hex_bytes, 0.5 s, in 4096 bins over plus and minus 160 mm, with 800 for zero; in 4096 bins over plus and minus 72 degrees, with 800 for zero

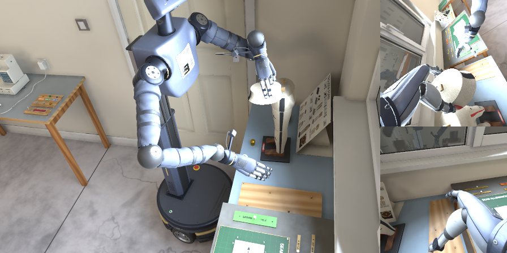R 121 1183 985, 43 76 48, 75 0 -66, 96, tips 15 -23 117, 21 117 118, 4 117 119, -13 117 115, -28 114 95. L 196 944 1214, 17 99 1, -6 0 100, 85, tips 15 3 125, 24 -97 125, 6 -97 125, -10 -42 56, -22 -42 51. Base. Camera 1477, -10 68 73, 99 15 0

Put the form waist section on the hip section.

8008008008008008000008008008008008008008008008008008008008008008005C09F585E7607FF43D46B800800800800800800800800800800800800800800800800800800
